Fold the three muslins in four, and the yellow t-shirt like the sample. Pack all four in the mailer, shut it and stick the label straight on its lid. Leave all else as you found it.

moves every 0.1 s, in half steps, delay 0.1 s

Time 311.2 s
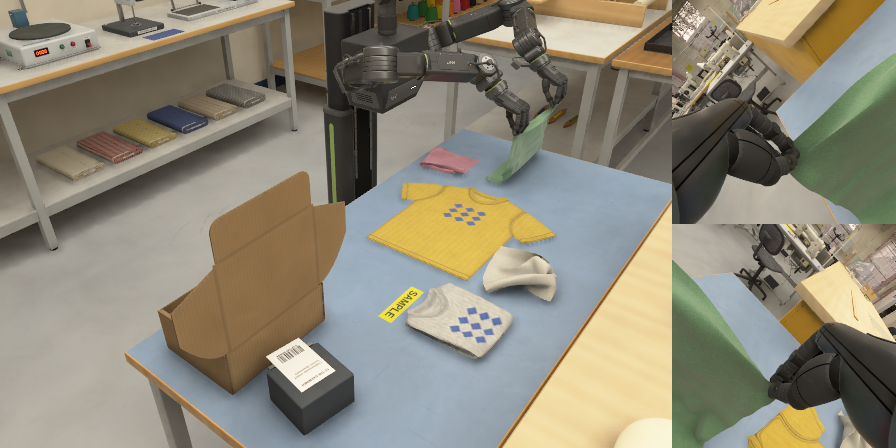C533 R622678631511599493583487446000t512532605i516542605m504541605r490538602l477540592e525626627 L661678676509599491431513571000t513462602i519457605m503464604r489462602l477460592e649630772

R525528477e527514502 L525528480
R523528478 L523528478
R522526479 L523526478
R522524482 L522524482
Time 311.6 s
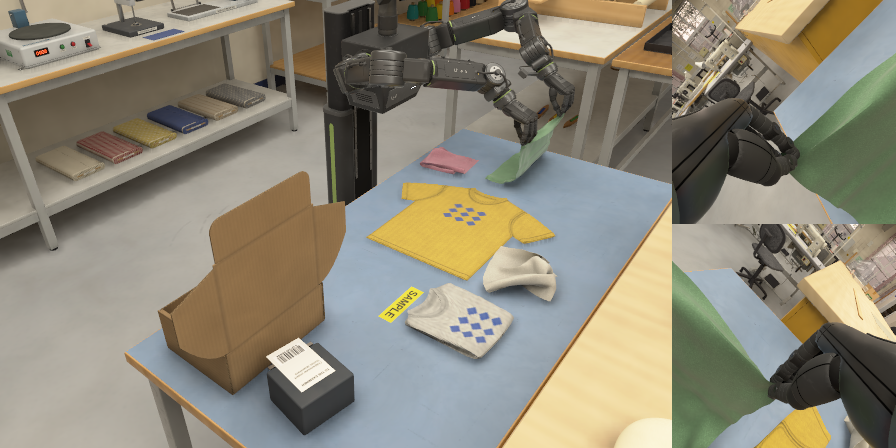C533 R627683627511599493583487446000t512532605i516542605m504541605r490538602l477540592e530628627 L665683672509599491431513571000t513462602i519457605m503464604r489462602l477460592e650633768

R518520484 L517520486
R513514488 L513514491
L507508493
R501502499 L501502499
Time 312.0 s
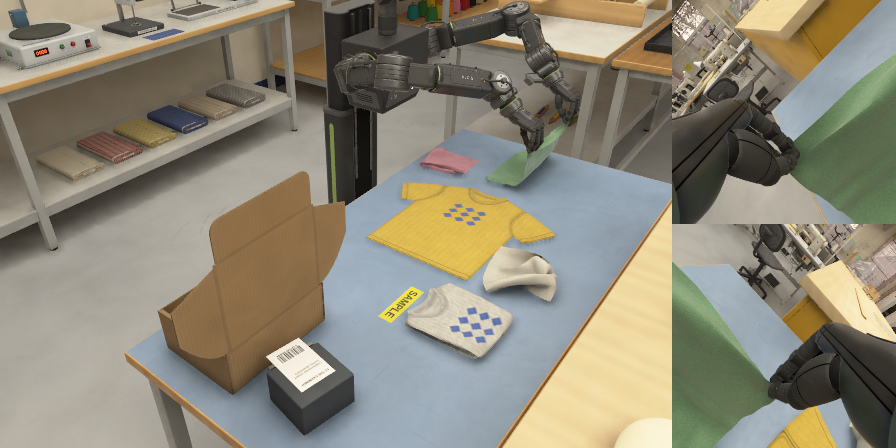C533 R631688624511599493583487446000t512532605i516542605m504541605r490538602l477540592e533631627 L670688668509599490431513571000t513462602i519457605m503464604r489462602l477460592e650636765

hold
hold
L499498501
hold
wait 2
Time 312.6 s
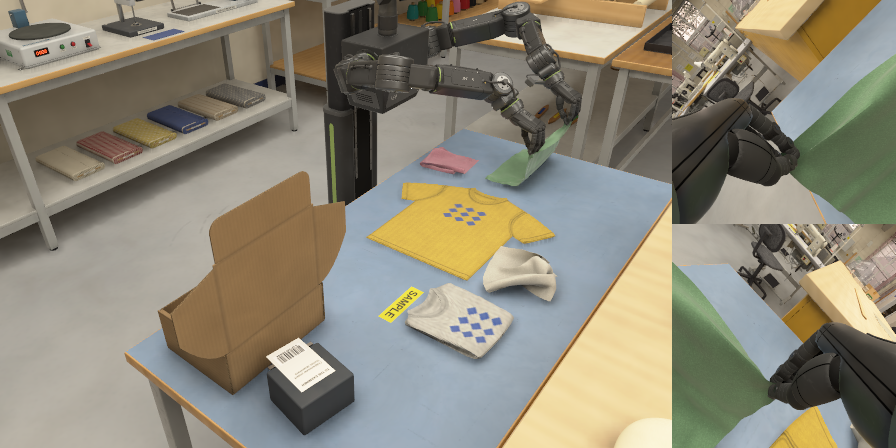C533 R632688623511599493583486446000t512532605i516542605m504541605r490538602l477540592e533632627 L670688668510599490431514571000t513462602i519457605m503464604r489462602l477460592e651636764

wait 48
R496504504 L497504503
R494510505 L493510504
R491518508500500503500 L490516507501500501500
R488522511 L487522509
R484526515501500504500 L484526515503500503500
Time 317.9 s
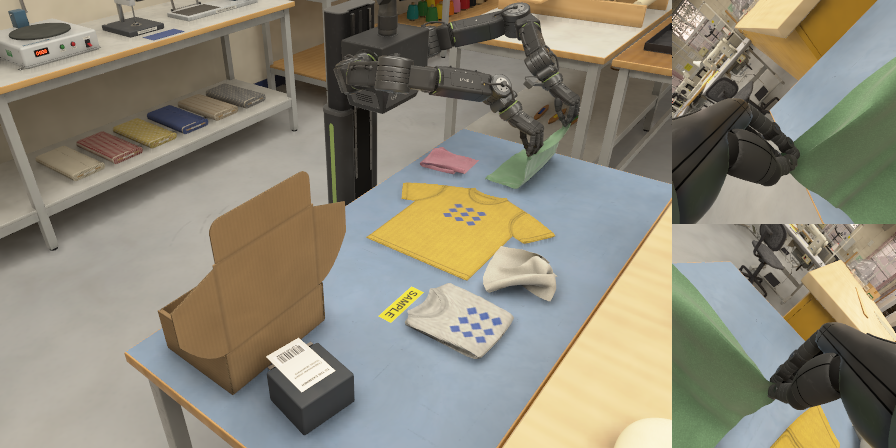C533 R631690624511599493583487446000t512532605i516542605m504541605r490538602l477540592e533632627 L669690668509599491431513571000t513462602i519457605m503464604r489462602l477460592e651637765

R481528518503500503500 L481528518503500503500
R480530519503500503500 L480528519503500503500e501502504
R477528519503500503500 L478528518503500503500e501502504
R477528519 L477526519e503506506
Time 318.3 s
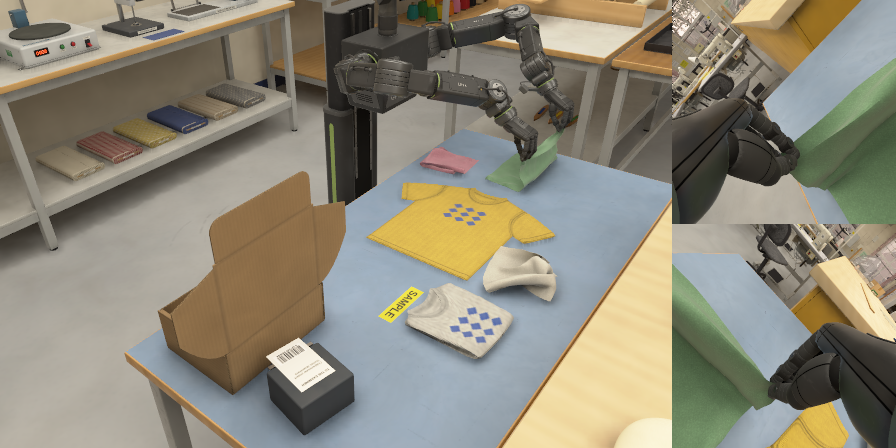C533 R628696627509599494583489446000t512532605i516542605m504541605r490538602l477540592e533634626 L666696671508599492431511572000t513462602i519457605m503464604r489462602l477460592e651638766

R475526520503500503500 L475526520503500503500
R475526520 L475526520
R475526520 L477526522503500503500
R475526520501500504500e499506499 L478526521503500503500
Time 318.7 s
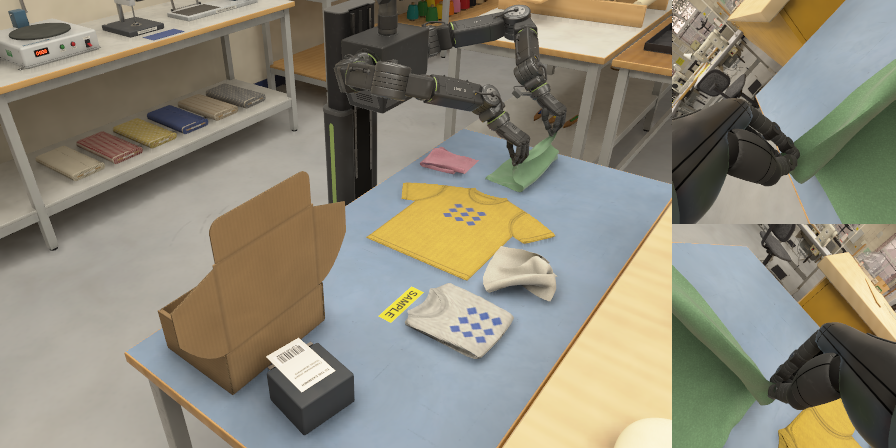C533 R623701631507600495583491446000t512532605i516542605m504541605r490538602l477540592e531635625 L662701675506600493431509572000t513462602i519457605m503464604r489462602l477460592e652639768

R477526519e499504499 L475526520504500502500
R478526521503500503500e499506499 L475526520504500502500
R477526522503498503500 L475526520503500503500
R475524520504500504500 L477526522504500504500
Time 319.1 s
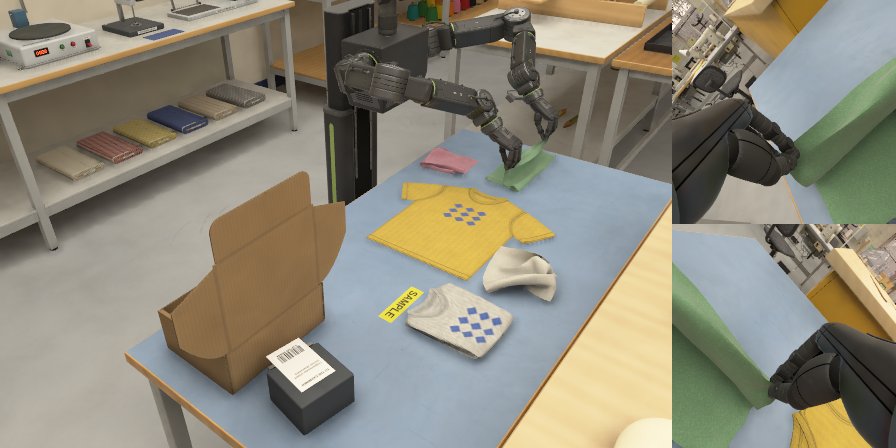C533 R619706634506600496584493445000t512532605i516542605m504541605r490538602l477540592e530637625 L658706678505600495431507572000t513462602i519457605m503464604r489462602l477460592e652641769

R475524520 L477524522
R475524520501500504500 L475524520504500504500
R474526522501500504500 L475524520
R474524522503500506500 L475524520504500504500
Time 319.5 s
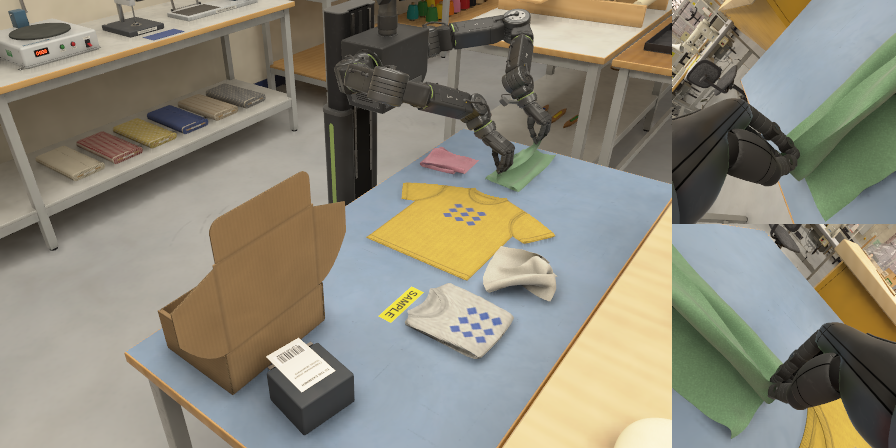C533 R615710638503600497584496446000t512532605i516542605m504541605r490538602l477540592e529639624 L653710682502600497431504572000t513462602i519457605m503464604r489462602l477460592e653643771

R474524522504500504500 L477524522504500504500
R475520520504500504500 L477522522e501506504
R478518521 L478518521e501504504
R482514516 L480512516
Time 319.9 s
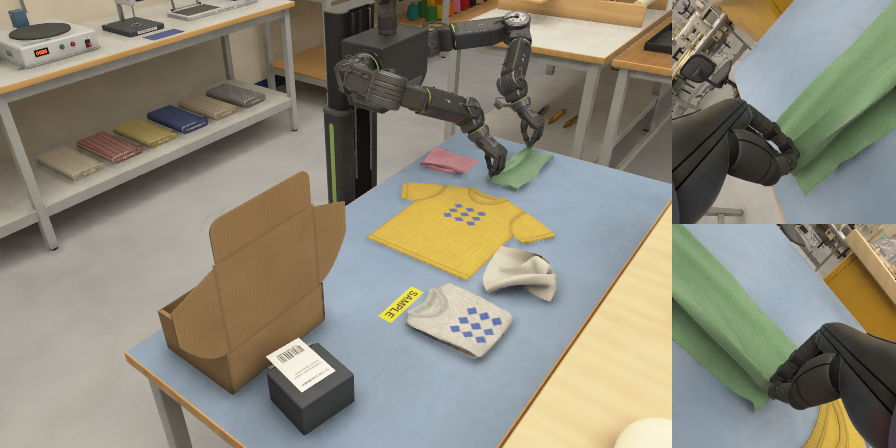C533 R611715641501600500584499445000t512532605i516542605m504541605r490538602l477540592e528641623 L649715686500600499430501572000t513462602i519457605m503464604r489462602l477460592e653645772

R485510514 L485510514
R490504507 L490506510
hold
R497500503
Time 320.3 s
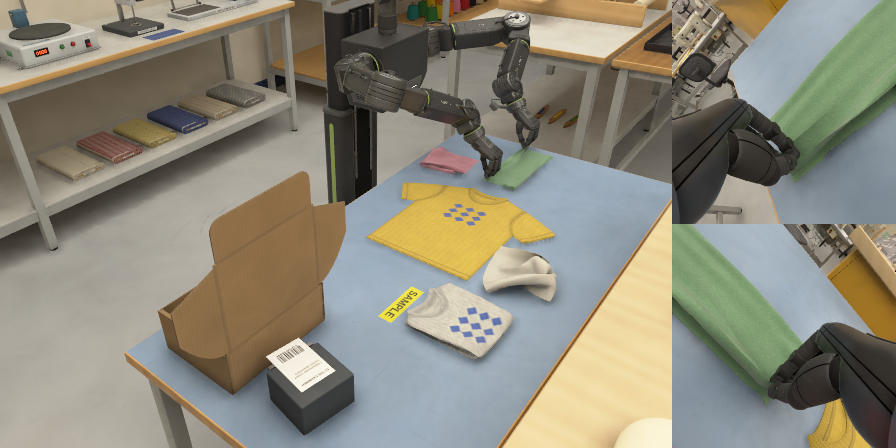C533 R609717643500600500584500445000t512532605i516542605m504541605r490538602l477540592e528642623 L647717688500600499430501572000t513462602i519457605m503464604r489462602l477460592e653646773

hold
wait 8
R494498503 L494498503
R491498505 L491498505503500500500
R491500508 L490500507
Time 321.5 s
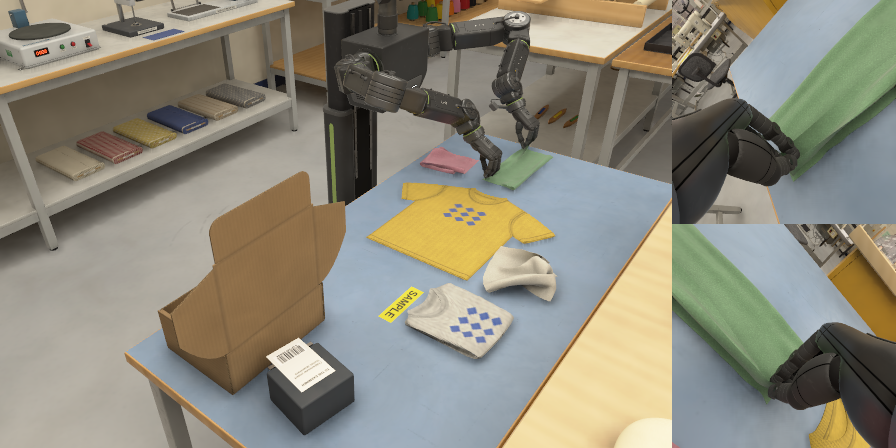C533 R608717644500600500584500446000t512532605i516542605m504541605r490538602l477540592e528642623 L647717688500600499430501572000t513462602i519457605m503464604r489462602l477460592e653646773

R491500508 L490500507
hold
hold
hold
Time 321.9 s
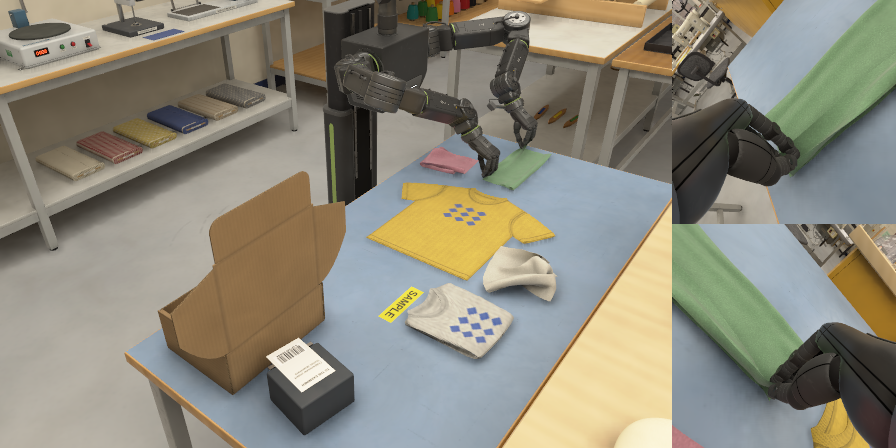C533 R607717645500600500584500445000t512532605i516542605m504541605r490538602l477540592e527642623 L645717689500600501431500572000t513462602i519457605m503464604r489462602l477460592e653646773

hold
R496498504 L496498504
R493498507t502516494i501492497m499499499r499503500l499503501 L493498507t501494497i499505497m500499499r500496501l499498500
R491498508t501503498i502504500m499508500r499509501l498510501 L491498508t500505501i499496500m500490501r499489501l498490501
R490500507t501490500i501515500m500513500r499517500l499518500 L491500508t499516502i500487501m500480502r499482501l499480501
R490500507t500486500i500516500m500516500r500517500l500519500 L491500508497500500500t499518502i500485500m500483501r500485500l501484500
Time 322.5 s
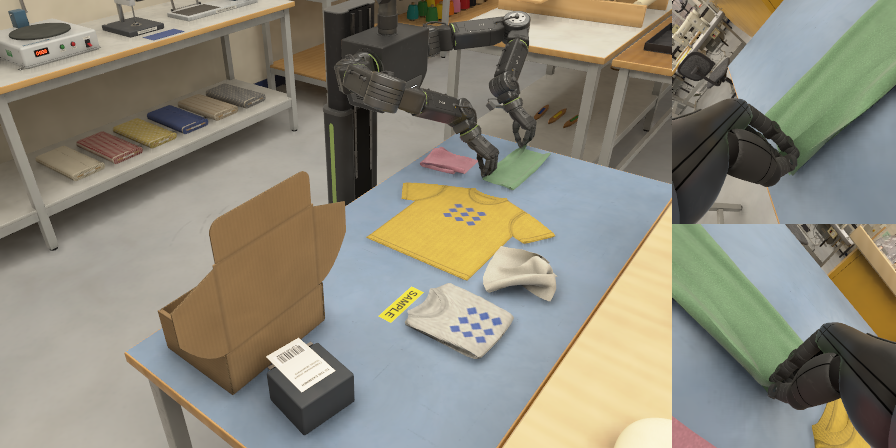C533 R606717646500600500584500446000t512533604i517544606m503543605r489542603l476544593e527642622 L645717690500600501431500572000t513463602i519456605m503461604r489458602l475457592e653646773

R490500507t500486500i500514499m500512500r501511499l501511499e503494503 L491500508i499488500m501487500r501492499
R491498508t500493500i500506500r501506500l501505499e503492503 L491498508m501493500r501494499l502495499
R491498508t500498500e501494501 L491498508
R491498508r500502500e500498500 L491498508
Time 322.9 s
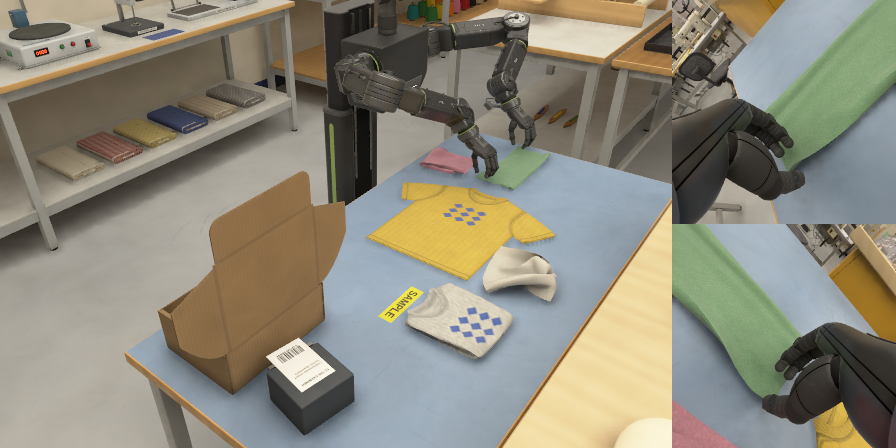C533 R605717647500600500584500445026t513520604i518559605m503558605r489558602l476560592e526641623 L643717691500600499430500572025t512480604i518441605m503443605r489444602l476441592e653647775

R490498507e496500498 L490498507
hold
hold
hold
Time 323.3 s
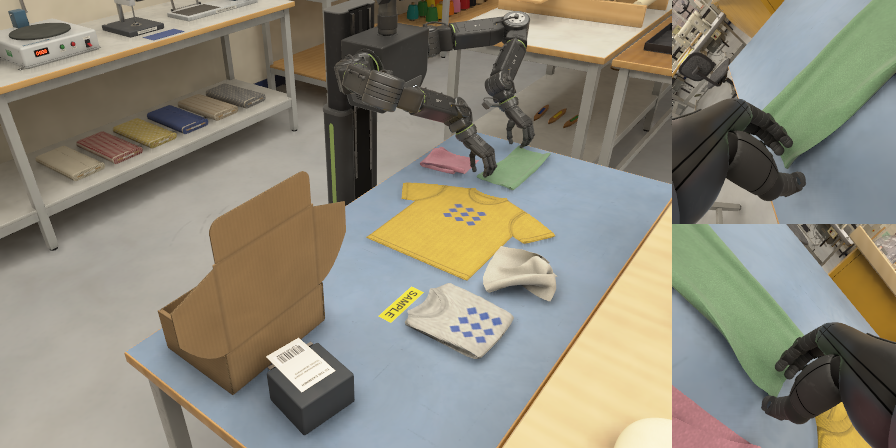C533 R603717648500600500584500445028t513519604i518560606m503560605r489560602l476562592e526641622 L642717692500600499431501572028t512481604i517440605m504441605r489440602l477438592e653647775

hold
R499494501 L499494501
R500488503 L499488501
R500482503 L499482501
R499478501 L499478501
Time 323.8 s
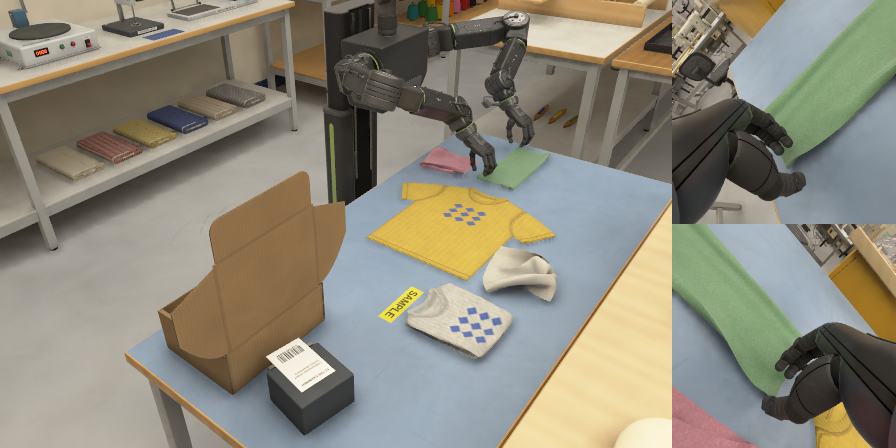C533 R604716648500600500584500445028t513519604i518560606m503560605r489560602l476562592e526641623 L642716692500600499431500572028t512481604i517440605m504441605r489440602l477438592e653646775

R500476500 L499476501
R500476500 L499476501503502500500e497480500
R499480501 L499480501
R499484501 L499484501
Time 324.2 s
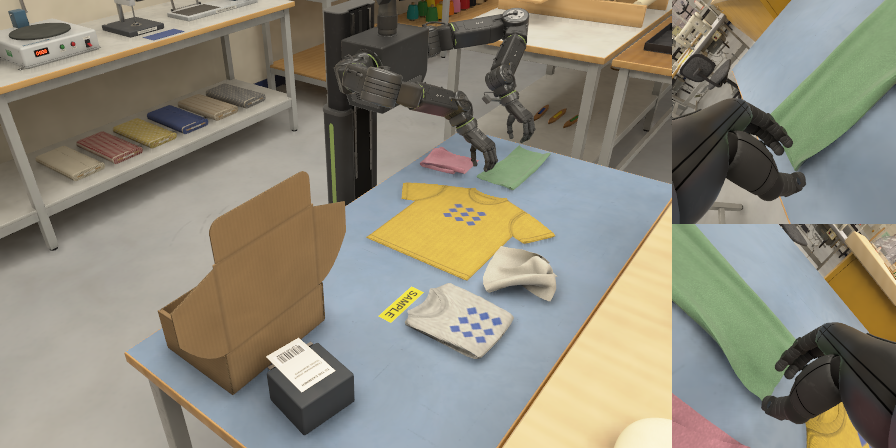C533 R604712648500600500584500446028t513519604i518560606m503560605r489560602l476562592e525639623 L642712692500600500431500572028t512481604i517440605m504441605r489440602l477438592e653644776

R499490501 L499490501
hold
hold
hold
R499502501500500503500t500502500i500498500r500498500l500498500 L500502500t501498500i500501500m500501500r500502500l500502500
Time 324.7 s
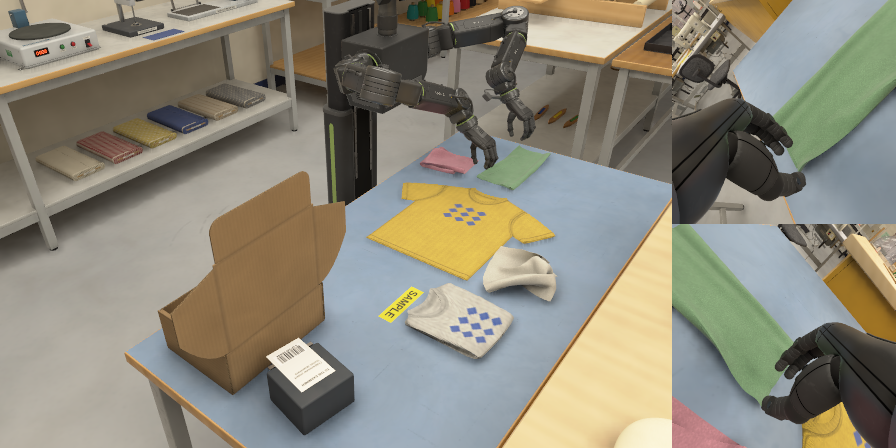C533 R604710648500600500584500445028t513519604i518560606m503560605r489560602l476562592e524638623 L642710692500600501431499573028t512481604i517440605m504441605r489440602l477438592e653642776

R499508501t500508499i500495499m500499500 L500508497t501492499i500504499m500502499
R500514503503500503500t500502500i500498500m500500501r500498500 L502514496501498501500t500498500i500501500m500501500
R501518501503502503500t501507499i500496499m500497500 L502518493t500493498i500504499m500503499
R501520501503504503500t500498500i500501500m500498500 L503520492503498503500t500500501i500500501m500501500
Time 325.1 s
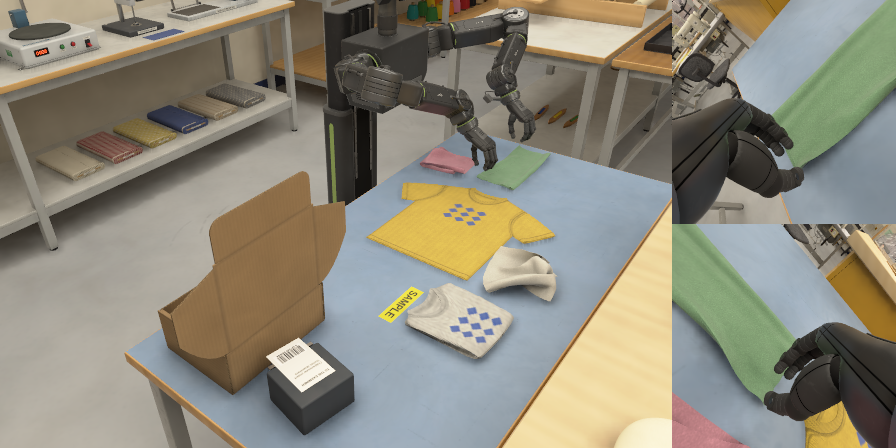C533 R604712648498600501584502445022t513523604i518557605m503559605r489558602l476560592e525638623 L642712691499600501431499572022t513477604i517443605m504442605r489442602l477440592e653643776

R501522504501504504500 L505522490503500503500t500503501
R501522504 L504522493503500503500
R501520504503502503500 L504522493
R500516503503502503500 L502518493500500503500m500499500
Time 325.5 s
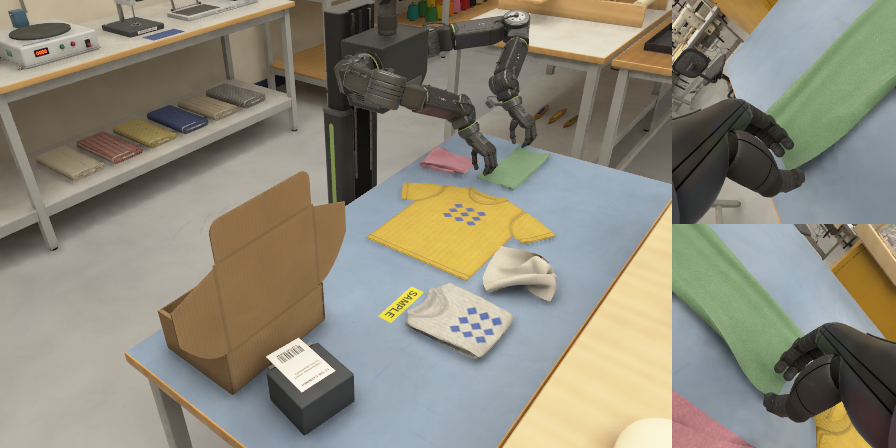C533 R604716649496600502583504444023t513522604i518557605m503557605r489558602l476560592e527640623 L643716690498600503430496572023t513478604i517443606m504443605r489442602l477440592e653645773

R499514501 L500512494
L500506497501500501500
hold
hold
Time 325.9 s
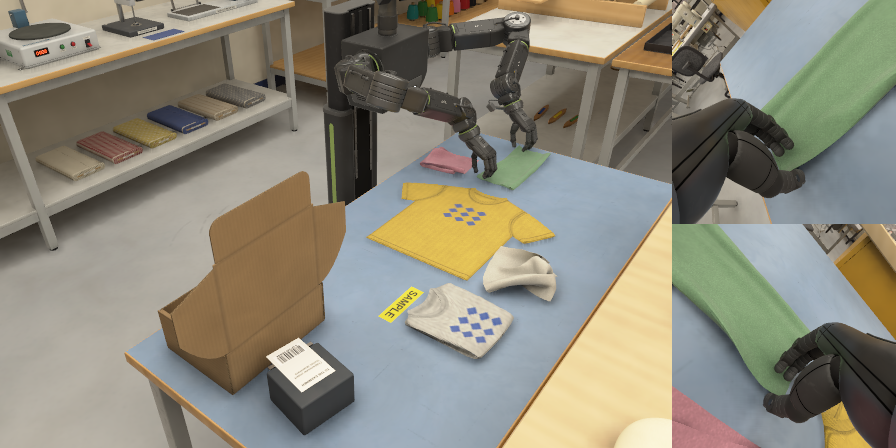C533 R604718649495600503582506443023t513522604i518557605m503557605r489558602l476560592e529642623 L644718689496600503431495572024t513479605i517443606m504442605r489442602l477440592e653647772

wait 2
R500500500 L499500501
R499502501 L499502501
R499504501 L499504501
R499506501 L499506501
R499506501
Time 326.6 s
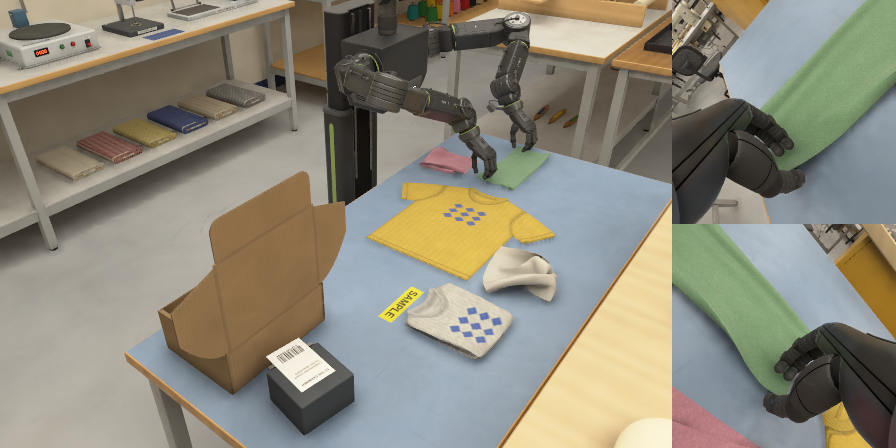C533 R604719649495600503582506443023t513522604i518557605m503557605r489558602l476560592e529642623 L644719689496600504431495572024t513479605i517443606m504442605r489442602l477440592e653647771

R499504501 L499504501
R499504501 L499504501
Li500500499
L499504501
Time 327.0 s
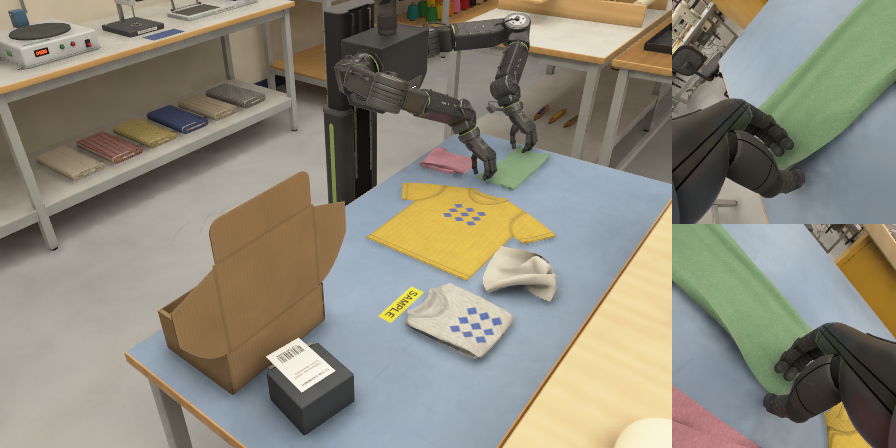C533 R604719649495600503582506443023t513522604i518557605m503557605r489558602l476560592e529643623 L644719689496600504431495572024t513479605i517443606m504442605r489442602l477440592e653647771

Rm500501501
Lm500500501
hold
Ri500501501 Li501500501
Rm500502501
hold
Rt500501500i500497500m500498500r500497500l500497500 Lt500497500i500502500m500502500r500502500l500502500
R500504500t500504501i500494500m500496501r500495500l500495500 L500504500t500495500i500505500m500505500r500504500l500505500
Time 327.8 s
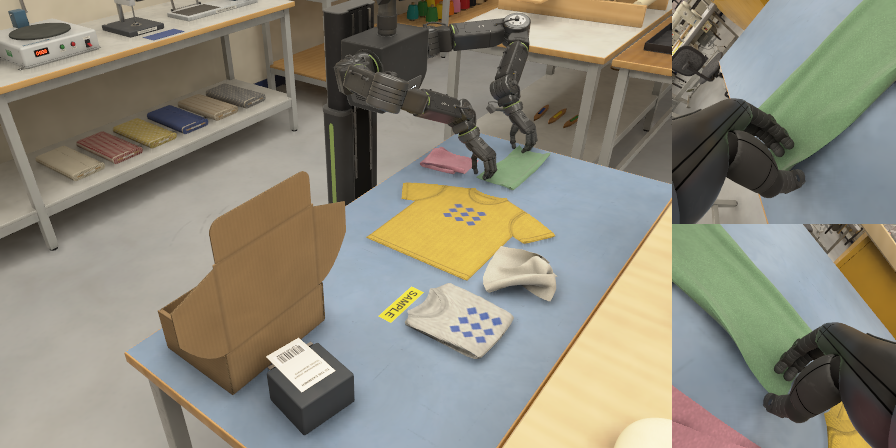C533 R605719649495600503582505443023t513522604i517557606m503557605r489558602l476560592e529643623 L644720689497600503431495572023t513479605i518443605m504443605r489442602l477440592e653647771

R501504499i500494500m500496501r500495500l501495500 L501504499t500495500i500505500r500504500
R501502499t500504500i500494500m500495500r500495500l501495500 L501502499t500495500i500505500m500505500r500504500l500505500
R501502499t500506500i500494500m500495500r500495500l500495500 L501502499t500496500i500505500m500505500r500504500l500506500
R503504497t500506500i500494500m500495500r500495500l500495500 L503502497t500495500i500505500m500505500r500504500l500506500
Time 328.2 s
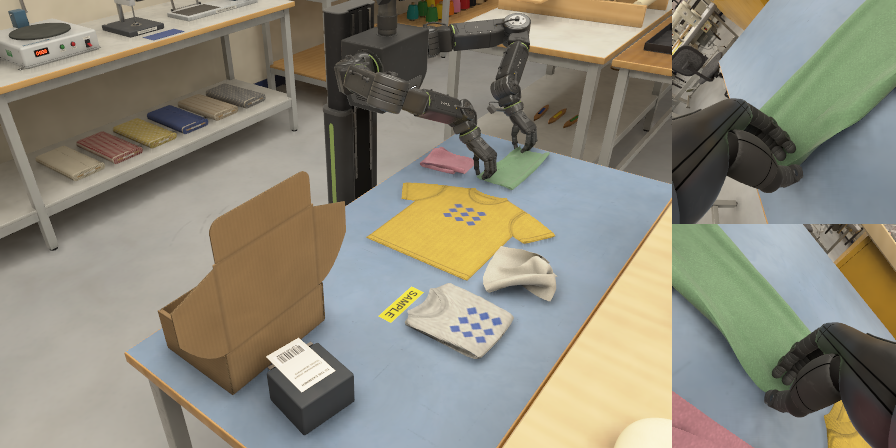C533 R605719648495600503582505443014t513525605i517551606m503552605r489552602l477554592e529643623 L644720688497600503431495572013t513473605i518448605m504448605r489447602l477445592e653648771

R503504497t500506500i500493500m500495500r500494500l500495500 L503504497t500495500i500505500m500505500r500504500l500506500
R503502497t500506499i500493499m500495500r500494500l500495500 L503502497t500495500i500505500m500505500r500504500l500506500
R501504499t500506499i500493498m500495500r500494500l500495500 L501502499t500494500i500505500m500505500r500504500l500506500
Rt500505500m500495500r500494500l500495500 L501504499t500493499i500506499m500505500r500505500l500506500
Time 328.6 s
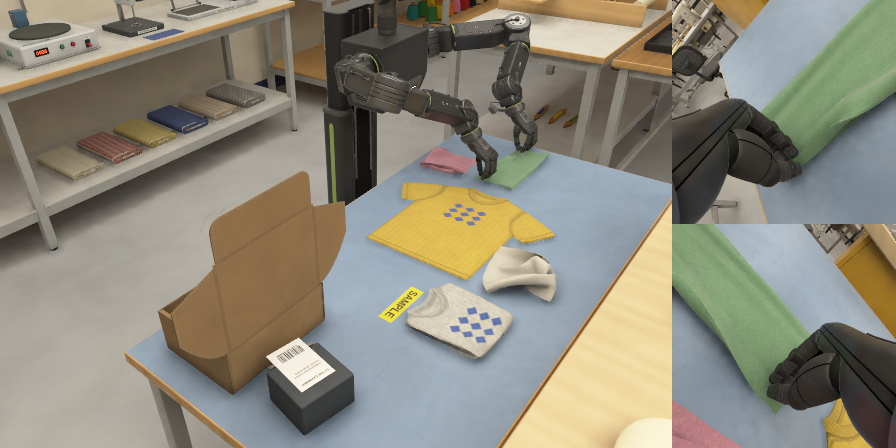C533 R606720648495600503582506443000t513532605i517542606m503544605r489544603l477547592e530643623 L645720688496600503431495572003t513470605i518454606m504454605r489452602l477454592e653648771

R500502500t500505500m500496501r500495500l500495500 Lt500496499i500507499m500505500r500505500l500505499
Rt500506500m500496501l500495500 L500504500m500506499r500505500
Rt500507499i500501500m500501500 Lt500490498i499504499m500502499r500506500
R499504501t501511496i499496499m500499499 L499502501t501481495i499506498m500503498
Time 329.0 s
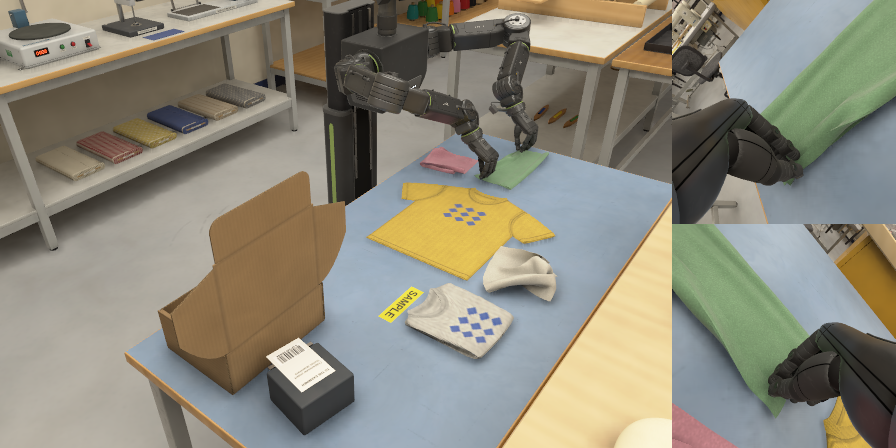C533 R606720647495600503582506443000t512534606i518541605m503539605r489539603l476541592e530643623 L645719687496600503431495572002t513472606i518458606m503458606r489458602l477460591e653648770

R499504501t502520493i499490496m500496498 Lt502475491i498510496m500505497
Rt503521491i499488495m501494498 Lt502473490i498512495m500507497
Rt503519492 Lm501507497
Rt503519492m501494498
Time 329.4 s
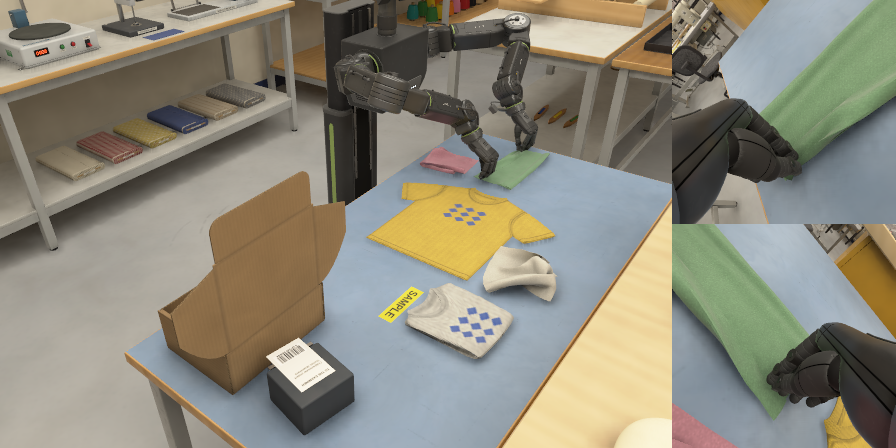C533 R606720647495600503582506443000t512540604i521540605m504539605r489539603l476540592e530643623 L645719687496600504431495572000t513469606i515458605m503457606r489462602l477460591e653647770

hold
hold
R500498500 L500498500499500499500
R500492500500502497500 L501494501
R501484499499502496500 L503486500497500497500
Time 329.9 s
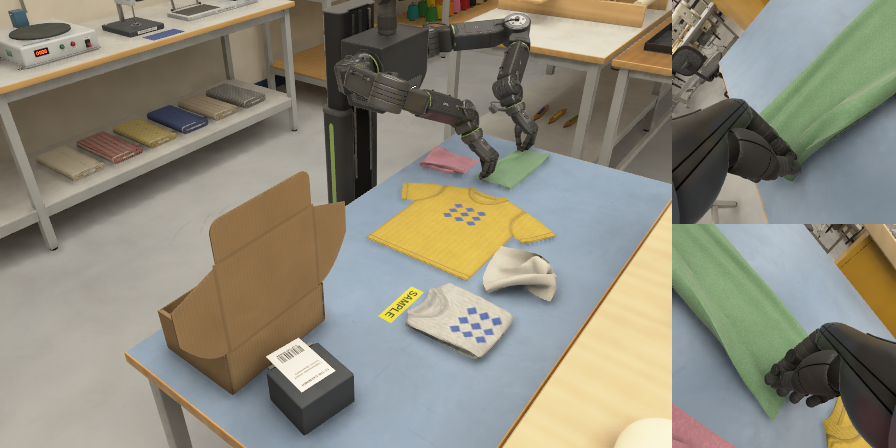C533 R606720647495600503582506443000t513541604i522539605m504538605r489539603l476539592e530643623 L645719687496600503431495572000t512468606i514457605m504457606r489462602l477460591e653647770

R503478497m500495497 L503480500
R504472496497500497500 L503474497497500497500
R506472495497500497500 L506472495497500497500
R509470492497500497500 L507472493
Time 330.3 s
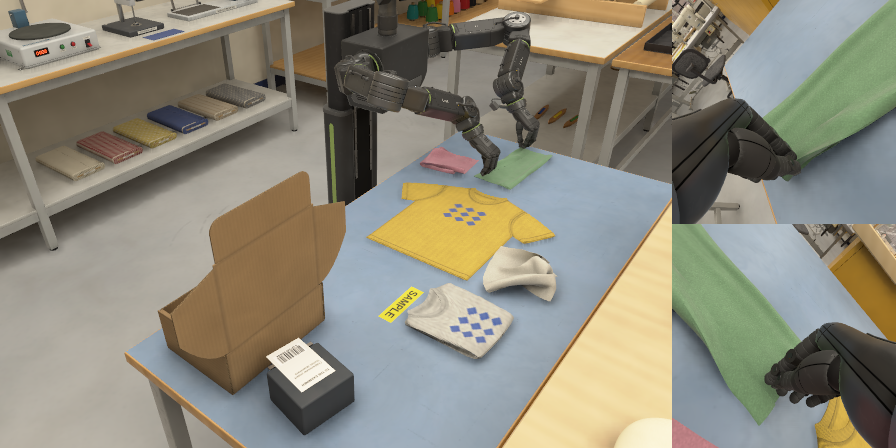C533 R607716647497600502582504443000t513542604i522539605m505538605r489539603l476539592e529642623 L646716687498600502431497572000t512468606i514457605m504458606r489462602l477460591e653646771

R510472490t499495501i496502501m499504500r500504500l500504500 L509472492
R512472489499500499500 L509472492499500499500
R510472490499500499500t499496500i496501500m499503500 L509472492497500497500
R510474490r500501500e500484503 L509472492
